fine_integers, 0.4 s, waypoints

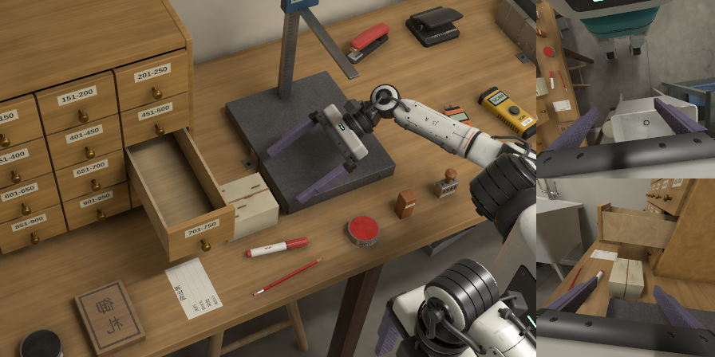R 199 -646 106, 87 0 -50, 0 -100 -1, 128. L 372 -20 473, 0 0 -100, 0 100 0, 128. Camera 785 246 1477, -31 -52 -79, -89 45 6
19865,-64615,10598,-27170,44,-15669,12800,37230,-1971,47316,-3,31415,-4,12800

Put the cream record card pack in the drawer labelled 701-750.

25206,-64581,7273,-27189,42,-15705,12800,37220,-1958,47322,-4,31416,-1,12800
